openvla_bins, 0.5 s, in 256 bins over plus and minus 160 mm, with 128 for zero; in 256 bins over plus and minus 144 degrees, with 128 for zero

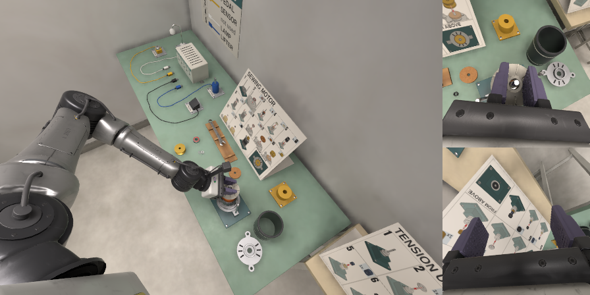R 479 573 395, 12 36 93, -99 8 10, 94. L 33 138 718, 81 29 52, -1 88 -48, 24. Base. Head 45 61. Camera 1731, 0 -48 -88

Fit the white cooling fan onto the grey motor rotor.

128 128 128 128 128 128 255 128 144 157 128 128 128 0 128 128 128 128 128
